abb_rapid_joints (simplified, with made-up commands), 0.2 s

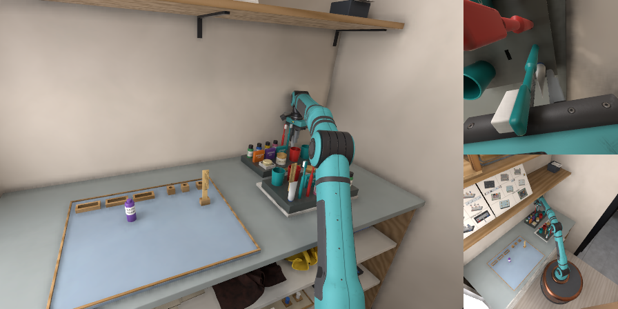R joints 29 37 53 -1 89 57, 891 -460 82, 0 -1 -100, 100 8 0, 21. Camera -88 405 557, 81 -41 -42, -43 -90 5
MoveAbsJ [28.8,37.1,52.8,-0.6,89.4,56.6], v10, fine, tool0;
g_MoveTo 21.2;

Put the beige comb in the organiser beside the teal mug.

MoveAbsJ [28.8,37.1,52.7,-0.6,89.5,56.6], v10, fine, tool0;
g_MoveTo 27.2;
